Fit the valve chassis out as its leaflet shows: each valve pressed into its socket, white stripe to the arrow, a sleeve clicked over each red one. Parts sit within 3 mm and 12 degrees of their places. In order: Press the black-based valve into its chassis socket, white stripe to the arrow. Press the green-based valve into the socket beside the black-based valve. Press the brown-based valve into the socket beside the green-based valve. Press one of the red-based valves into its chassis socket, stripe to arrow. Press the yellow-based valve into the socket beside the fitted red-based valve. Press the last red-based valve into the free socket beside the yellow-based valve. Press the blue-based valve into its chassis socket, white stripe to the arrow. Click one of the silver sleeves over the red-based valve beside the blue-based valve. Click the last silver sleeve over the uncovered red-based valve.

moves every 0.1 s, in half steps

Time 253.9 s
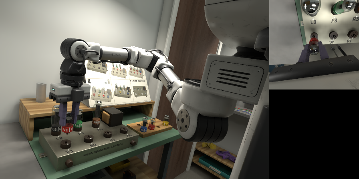C512 R457564379500600500562500579028e525506439

R500512502
R499524504
R499532504
R498534501
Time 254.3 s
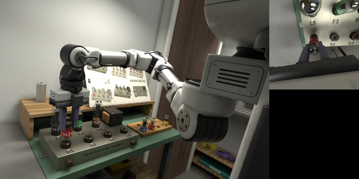C512 R457569379500600500562500579028e524508439

R500532500
R500528500
R500528500
R500530500
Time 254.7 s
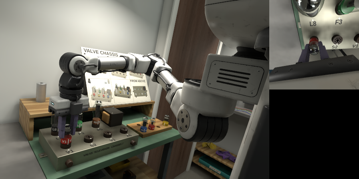C512 R457575379500600500562500579028e523510440

R500528500
R500532500
R500534500
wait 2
R500514500
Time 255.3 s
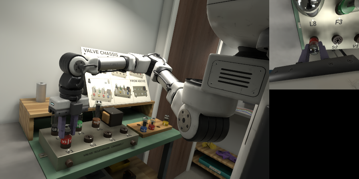C512 R457575379500600500562500579028e523510440

R500498500
R500494500
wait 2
R500494500500500500514
hold
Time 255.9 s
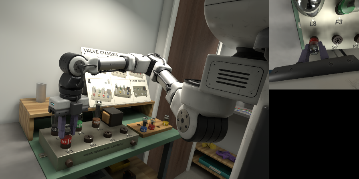C512 R457575379500600500562500579028e523510440

hold
hold
hold
hold
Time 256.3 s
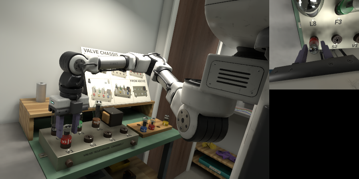C512 R457574379500600500562500579042e524509440

R500494500
R500478500
R505454503
R510434509
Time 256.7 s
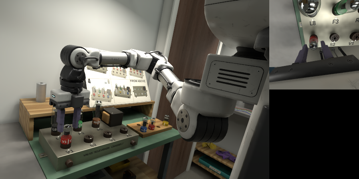C512 R457567380500600500562500579042e525507439

R525432524e540482505
R545448543
R564472562
R573492573
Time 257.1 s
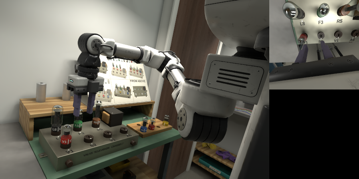C512 R468558390500600500562500579042e538505442

R579504576
R581508576
R579510576e614538506
R580510578e612542497
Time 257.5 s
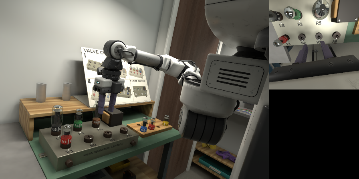C512 R485559406499600500562501579042e563512444

R578510578e609540489
R580510578e608534478
R581510576e610506462
R578510578e603500454
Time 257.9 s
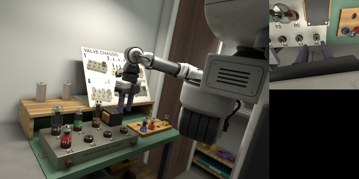C512 R500561420500600499562501579042e587518439

R578510578e593510454
R580512578e587498446
R581510576e578498446
R581508576502500499500
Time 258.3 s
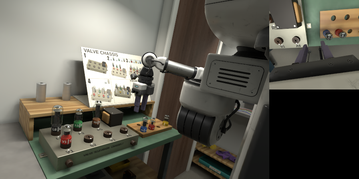C512 R519564438499600499562501579042e606519428

R579510576
R578510578e548490452
R579510576e542484454
R581508576e533500465
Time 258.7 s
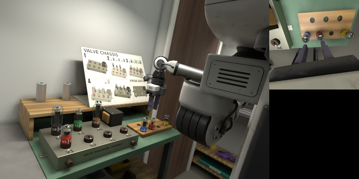C512 R535566454500600500561500579042e616519419

R578510578
R578512578
R579512574
R576514571
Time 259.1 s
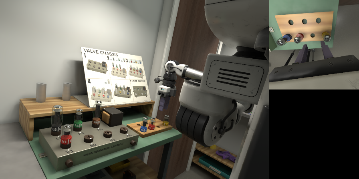C512 R552568471499600500561501579042e621523414

R562518560
R540520540
R520516521
R506508508
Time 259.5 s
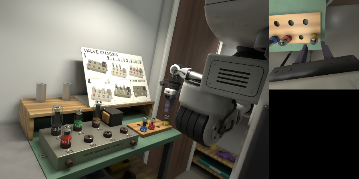C512 R560571478500600500561500579042e622526413

hold
hold
R500500500
R500502500
R499514498
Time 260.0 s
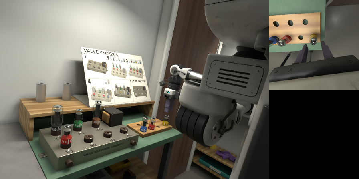C512 R560572478500600500561500579042e622526413

R497530493
R499550496500500498500
R500562498
R500554500
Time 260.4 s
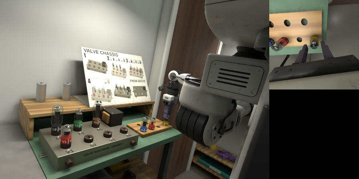C512 R560581477501600500562499579042e623530413

R500538500
R500520500
hold
hold
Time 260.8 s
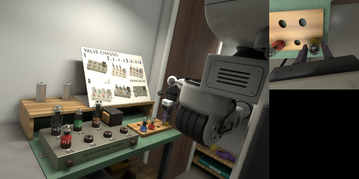C512 R560586477501600500562499579042e623533413

R500498500500500500460
R500498500500500500460
R500500500500500500460
hold
R500500500500500500465
hold
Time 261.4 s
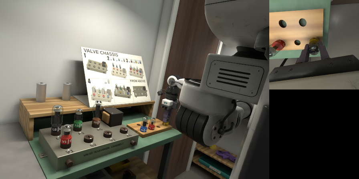C512 R560586477501600500562499579029e623533413

hold
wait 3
R500484500
R500464498498500501500
R499436498
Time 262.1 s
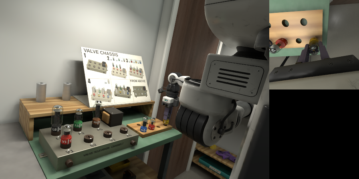C512 R560581477500600499562500579029e623531413

R497416493500498500500
R487412474500492500500
R476422453500484500500e502448484
R465444430500476500500e504444476
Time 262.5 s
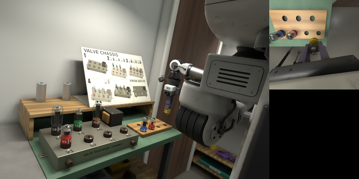C512 R557566472500600500557500582029e623521411

R454462415500470500500e505460479
R446478407498468500500e503480488
R442486406498466501500
R437490407498466501500
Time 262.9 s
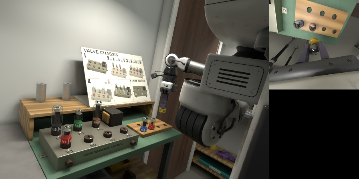C512 R545559451500600500533500594029e623515408

R433490410500466502500
R428492411500466500500
R425494415498466500500
R423496418498466501500
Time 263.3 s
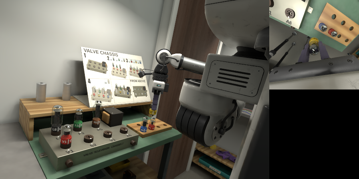C512 R530558433501600500509500600029e618512413

R420498420500466502500
R417500423500466502500
R414502427498466501500e416492569
R412504430498466501500e402492569
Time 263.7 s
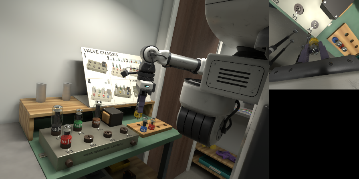C512 R512558417500600500484500599029e604509426

R409506433500466500500e391482563
R408506435500468500500
R405508439500468502500
R404510445500466502500e369500543
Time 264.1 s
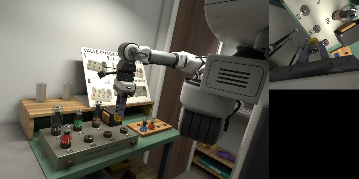C512 R493559403500600500461500592029e579504437

R404510447500466502500e367508534
R407510451500468502500
R415510460500472502500
R442512474500482502500
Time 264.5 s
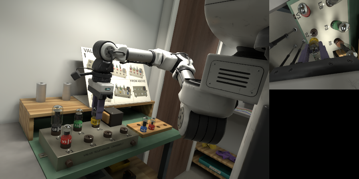C512 R476561395500600500443500582029e553505443

R470514489500490502500
R491510496
R498502500500500500500
R500500500
